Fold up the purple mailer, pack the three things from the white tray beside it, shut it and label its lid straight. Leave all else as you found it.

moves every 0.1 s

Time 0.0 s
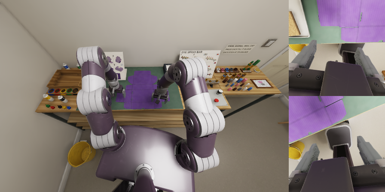C558 R526677346500600499598500482094e536560311 L442679363500600500598500481094e448561329

R501499499 L501499499
R501502499 L501502499
R501509499e500510501 L501509499e500510501
R500517499e500518500 L500516499e500518500
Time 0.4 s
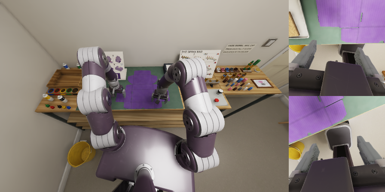C558 R526678346500600499598500481094e535559312 L442680363500600500598500481094e448561330

R500521498e500522500 L500520498e500522499
R501518499e500520499 L501518499e500520499
R501512499e501514499 L501512499e501514500
hold
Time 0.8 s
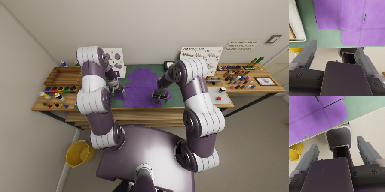C558 R526677346500600499598500481094e536560311 L442679363500600500598500481094e448561329

hold
hold
hold
hold
B502500503
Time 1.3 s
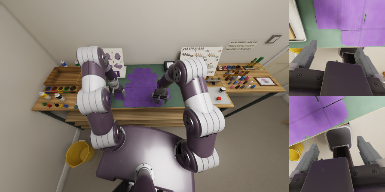C558 R526677346500600499598500481094e536560311 L442679363500600500598500481094e448561329

B512501515
R501500499 B527502532
B540503548
B547504556
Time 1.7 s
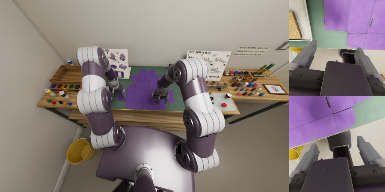C558 R526676347500600500598500481094e536560314 L442679365500600501598500481094e448561332

B547505555
B540504547
B526502532
B510501514
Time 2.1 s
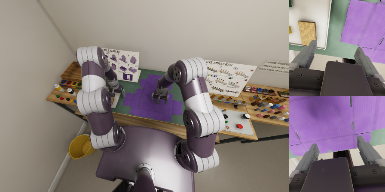C558 R526678344500600498598499481094e535560308 L442680361500600500598500481094e447561326

hold
hold
hold
hold
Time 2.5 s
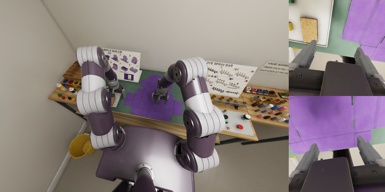C558 R526677347500600499598500481094e536560313 L442679364500600501598500481094e448561331

hold
hold
hold
hold
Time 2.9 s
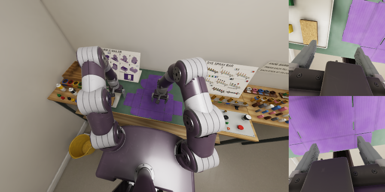C558 R526677346500600499598500481094e536560311 L442679363500600500598500481094e448561329

L501499498
R501500500500500500460 L501499500500500500460
R499503493499492499460 L518502500500500496460
R496509481497480498460 L544507500501499490460
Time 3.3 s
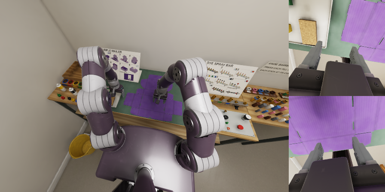C558 R526678345501600498599499485056e535560311 L445680363502600500598498481054e449561329

R495513472496472497460 L562510500501499487460
R495514471495470497460 L568511500501499485460
R495514471495470497482 L569511500501500484484
R494514472495470497500 L569510501501500484500
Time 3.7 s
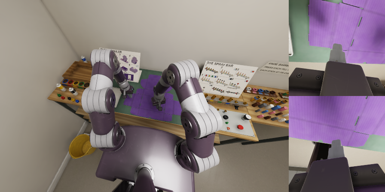C558 R524684334507600493596495528000e529563311 L471685364521598501596479482000e458566332

R494514472495470497500 L568510502501499484500
R495514472495470497500 L568510501501499484500
R495514472495470497500 L563513502501499485500
R495514472495471497500 L555518503501499488500
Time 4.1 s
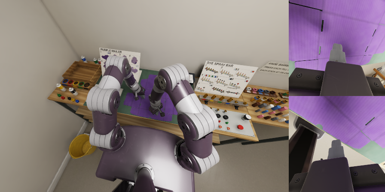C558 R521690322515598491574495567000e522566309 L499690365541591502590460483000e469575334

R494514473495470497500 L542524505501500492500
R494514473495470497500 L529530506501500495500
R494514472495470497500 L517524505
R494514473496471497500 L507511502
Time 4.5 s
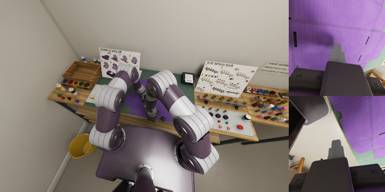C558 R519696311524597493538498593000e512572306 L512701368548588503587453483000e476588336

R496510479497478498500
R499505489498490499500 L500499499
hold
hold
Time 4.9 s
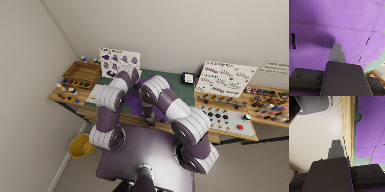C558 R518699307527596495518500598000e508575303 L513702368548588503587453483000e476589337

hold
hold
R500498498 L501498498
R500498497 L501498498
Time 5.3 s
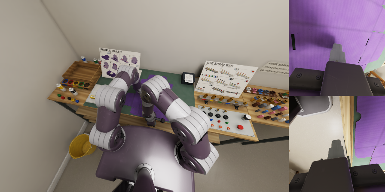C558 R518699306527596495519500598000e508574303 L513702368548588503587453483000e476589337

L501498498
hold
hold
L500500499
L500507499
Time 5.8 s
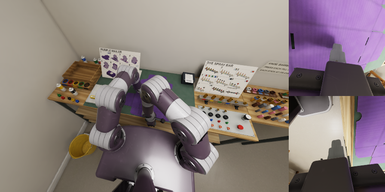C558 R518699306527596495519500598000e508574303 L513702368548588503587453483000e476589336

L501513499
L501514499
L501512497
L504509492
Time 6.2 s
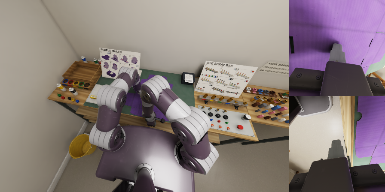C558 R518699306527596495519500598000e508574303 L513706368549587503586453483000e477593338

L507508485
L510509479
L511508477
L509508478
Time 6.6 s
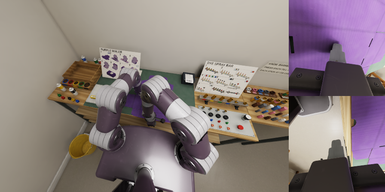C558 R518699306527596494519500598000e508574303 L516706363548587504587453483000e479592334

L507508484
L503508492
L501508496
L500508497
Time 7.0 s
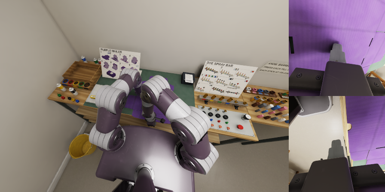C558 R518699306527596495519500598000e508574304 L517706362549587504586453483000e480592334

hold
hold
hold
hold
L500509497
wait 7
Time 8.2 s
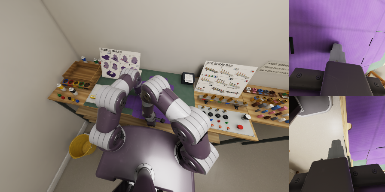C558 R518699307527596495519500598000e508574304 L517706362549587503586452483000e479592335

hold
R501502501 L500509497
R503513504500499500500
R505525507500498500500
R505526509
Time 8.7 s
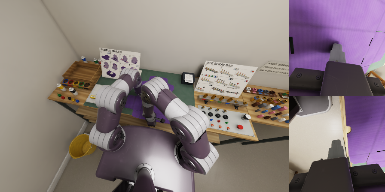C558 R519703308527596495518500598000e508580306 L517706362549587503586452483000e479592335

R504520510
R502510510
R501502508
R501494505501500502500
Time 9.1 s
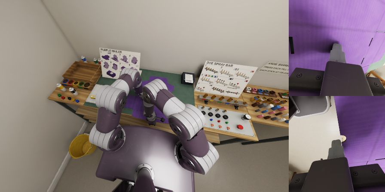C558 R520710312527596495517500599000e509585309 L517706362549587503586452483000e479592335

R501489502501500503500
R501484503501500504500
R501482505501500504500
R501481508501500504500
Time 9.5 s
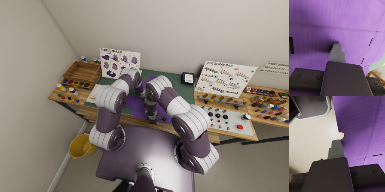C558 R521704313522597496517500598000e513579309 L517706362549587504586452483000e479592335

R502480511501500505500
R503480516502499505500
R503481519502499505500
R503484522502500506500 L500510496
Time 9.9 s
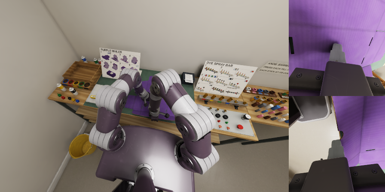C558 R522696317515599496517501599000e518571311 L517706363549587504586452483000e479592335

R503487525502500506500
R504491531503500509500
R506496537503500511500
R500501497499500498500 L501501502500500500510
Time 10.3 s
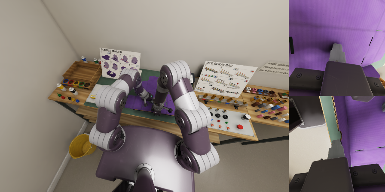C558 R523692327503600498517501599000e527566317 L517706363549587504586452483000e479592335

R497501482498500494500 L501500502500500500505
R497499488
hold
hold
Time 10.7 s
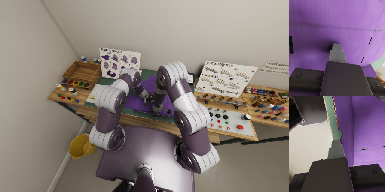C558 R523692321508600497517502599000e523566314 L517705363550587504586452483000e479592334

hold
L500504498
L500506498
L500506498
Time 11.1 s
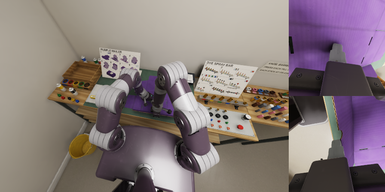C558 R522692321508600497517502599000e523566314 L517705363550587504586452483000e479592334

L501506498
L501506498
hold
hold
R502497508498499502500 L501507498
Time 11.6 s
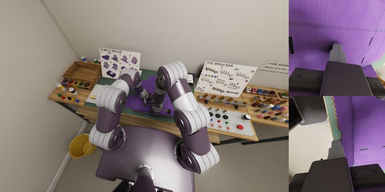C558 R522692322508600497517502599000e523566314 L517706363550587504586452483000e479592335

R504496517496499504500
R505500524494499506500
R505503527495499508500 L501508498
R506504527498499511500
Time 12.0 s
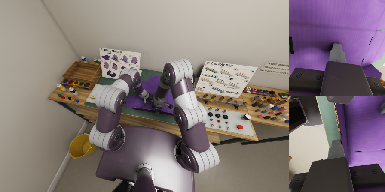C558 R524691330500599489515511598000e530567319 L517706363550587504586452483000e479593335

R508505525501500512500
R509507522504500512500
R509508519506500510500
R508510516507501507500 L501507498
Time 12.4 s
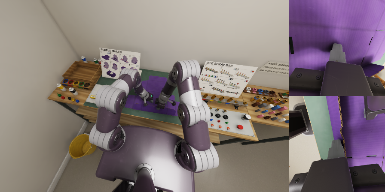C558 R526694339483598492514510599000e540571323 L517706363550587504586451483000e479592335

R507511513506501505500
R505511510506501502500
R503510508505501500500
R503510506504501499500
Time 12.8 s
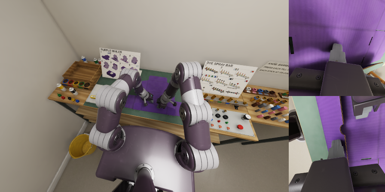C558 R527697343478598501515503599000e543574325 L517706363550587504586451483000e479593335

R503511506
R503512506501500499500 L501508498
R503513505 L501509498
R503514505
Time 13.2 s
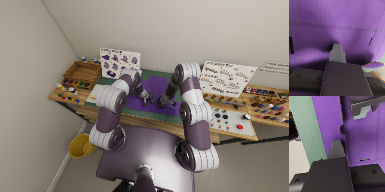C558 R528699345479598503515500599000e543576327 L517706364550586505586451483000e479593336

R503515505
hold
hold
R502512503
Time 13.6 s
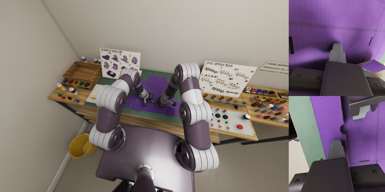C558 R528700346479598503515500599000e543577327 L517706364550586505586451483000e479593336

hold
hold
hold
L501508498
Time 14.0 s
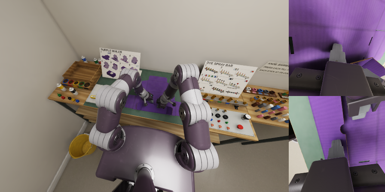C558 R528701346479598503515500599000e543578327 L517706364550587504586451483000e479593335

hold
hold
hold
R502505500
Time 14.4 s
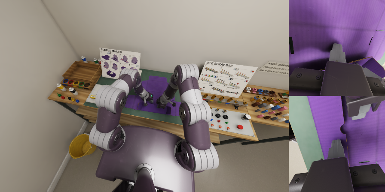C558 R528702346479598503515500599000e543578327 L517706363550587504586451483000e479593335

R502506500
hold
R502506499
hold
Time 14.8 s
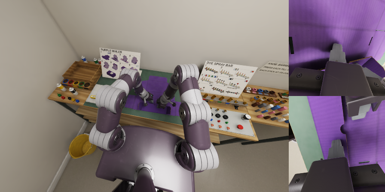C558 R528702346479598504515500599000e543578327 L517706363550587504586451483000e479593335

hold
R502506499
hold
hold
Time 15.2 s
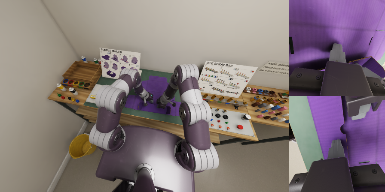C558 R528702346479598504515499599000e543578327 L517706363550587504586451483000e479593335

R501496493
R501481485
R504470477499500499500
R507466474499500497540
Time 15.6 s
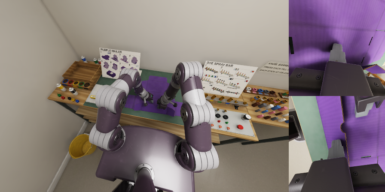C558 R528694341480598504515500599000e542570322 L517706363550587504586451483000e479592335

R517468486499505496540 L501507498
R529471506498512496540
R533482520496521497540 L501508498
R530495527496529498540
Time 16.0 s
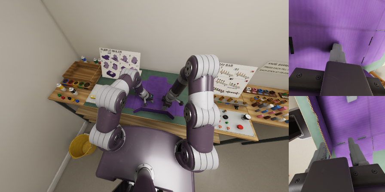C558 R538683341485599504531501595067e548560317 L517706363550587504586452483000e479592335

R525502530496534499518
R521504530497535499500
R520504530497535499500
R520504530497534500500 L501507498
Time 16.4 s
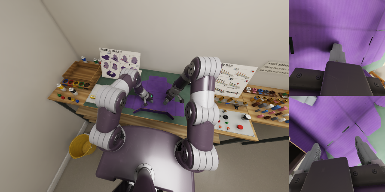C558 R547684354489599505573505568085e553565320 L517706363550587504586452483000e479592335

R520504530497534500500
R520504530498535500500
R520506530498535499500
R519508529498534499500
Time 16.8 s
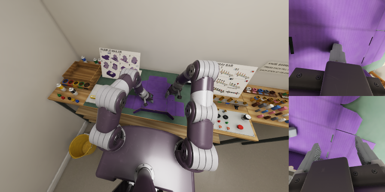C558 R555686366491599505595507530085e557572324 L517706363550587504586452483000e479592334

R517515526498531500500
R515524523498527500500
R510532515499518500500
R503537506
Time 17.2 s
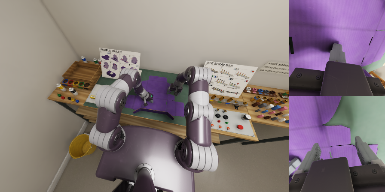C558 R562696377494600504599506486085e560586329 L517706363549587504586452483000e479592334

R500529500
R499513499501500500500
hold
hold
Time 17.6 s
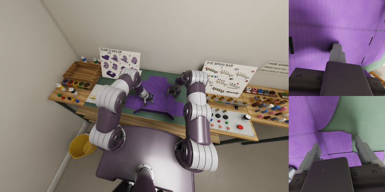C558 R562703377494600505599507485085e560592331 L517706363550587504586452483000e479592334

hold
hold
R500500500
R500501501
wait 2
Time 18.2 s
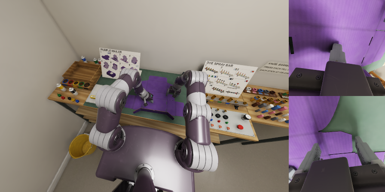C558 R562703377494600505599507485085e560592331 L517706363550587504586452483000e479592334

hold
R500501499
R501503499
R502505499
R502505499
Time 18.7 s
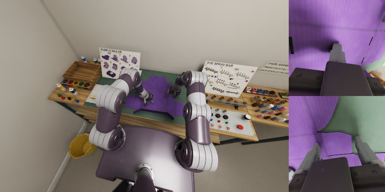C558 R562705377494600505599507485085e561593331 L517706363550587504586452483000e479592334

R502505499
R501505500
R500506500
R500506500
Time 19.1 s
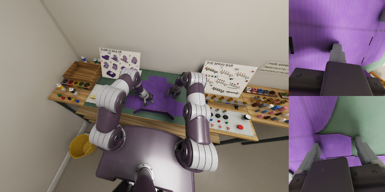C558 R563707377494600505599506485085e561595332 L517706363550587504586452483000e479592334

R500500500
hold
hold
hold
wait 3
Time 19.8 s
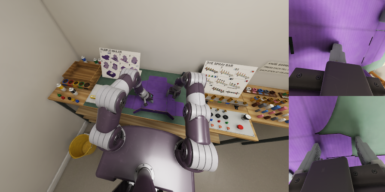C558 R563707377494600505599506485085e561595332 L517706363550587504586452483000e479592334

R497500500
R494500500
R491500501
R490500501
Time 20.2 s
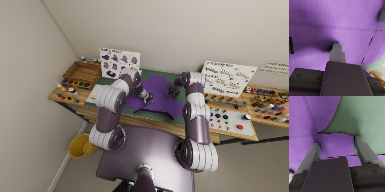C558 R561707377494600505599506485085e559595332 L517706363550587504586452483000e479592334

R493498501
R495494501
R495488500
R493483500
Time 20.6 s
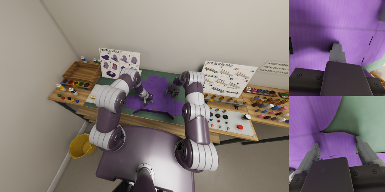C558 R559705378495600505599506485087e558593331 L516706363549587504586452483000e478592334

R491482500
R488482501
R485483501
R486485501
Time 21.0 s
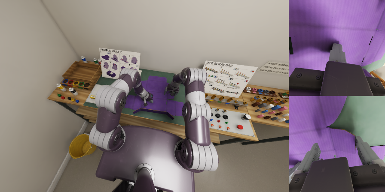C558 R556697378496600505599505485087e555586330 L516706363549587504586452483000e478592335

R499487499
R514493497
R521515497
R519537497
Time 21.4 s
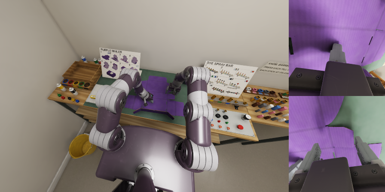C558 R560696378494600505599506485085e559586330 L517706363550587504586452483000e479592335

R511532498
hold
hold
hold
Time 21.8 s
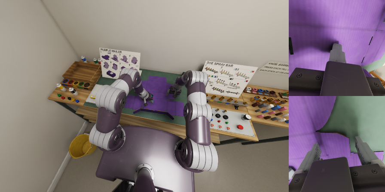C558 R563704377494600505599507485085e561592331 L517706363549587504586452483000e479592334

R494502501500500499500
R487501502
R484493502
R484483502500499500500
